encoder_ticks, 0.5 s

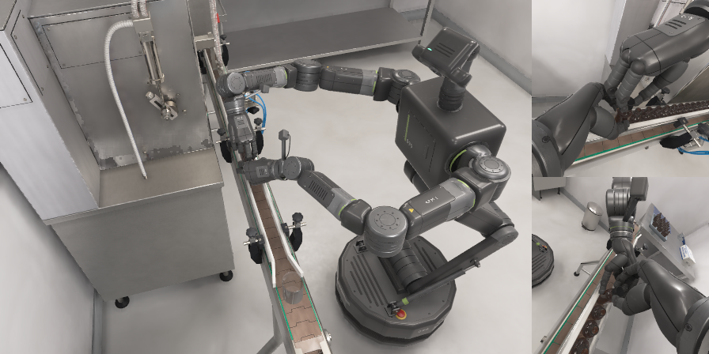R joints 101 26 -76 50 117 -90 -64, 600 -150 1016, 0 0 -100, -4 100 0, 14, tips 16 33 123, 24 62 125, 6 62 125, -10 41 57, -22 41 51. L joints 94 16 -91 85 -129 33 -71, 596 -145 974, 0 -81 -59, -100 0 0, 25, tips 15 -30 124, 24 -70 125, 6 -70 125, -10 -43 56, -22 -42 51. Torso joints 226. Camera 757 784 1884, -15 -68 -72, -97 26 -4
3201,2348,1187,2622,3378,1021,1324,14,16,33,123,24,62,125,6,62,125,-10,41,57,-22,41,51,3118,2235,1010,3017,585,2428,1240,25,15,-30,124,24,-70,125,6,-70,125,-10,-43,56,-22,-42,51,226

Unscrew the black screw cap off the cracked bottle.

3208,2280,1197,2497,3385,916,1167,0,16,50,118,22,53,122,6,53,121,-10,43,56,-21,41,51,3118,2235,1010,3018,584,2427,1241,10,19,-65,108,21,-52,120,5,-53,118,-11,-43,55,-21,-42,51,226
